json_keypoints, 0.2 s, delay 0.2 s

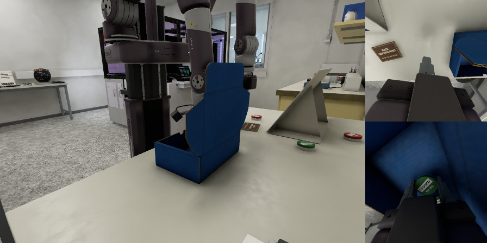R 408 -93 20, 0 0 -100, 100 -7 1, 52. L 375 132 126, -1 0 -100, -1 -100 0, 0. Base. Camera 809 -464 283, -77 57 -28, 59 80 -2
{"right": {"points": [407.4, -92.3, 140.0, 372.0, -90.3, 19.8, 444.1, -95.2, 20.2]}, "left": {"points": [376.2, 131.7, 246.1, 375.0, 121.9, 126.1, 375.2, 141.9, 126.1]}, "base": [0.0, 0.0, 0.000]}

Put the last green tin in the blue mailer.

{"right": {"points": [408.6, -93.1, 139.9, 367.2, -90.8, 19.7, 451.2, -96.5, 20.1]}, "left": {"points": [376.5, 131.3, 246.0, 375.3, 121.6, 126.0, 375.5, 141.8, 126.1]}, "base": [0.2, -0.1, 0.000]}
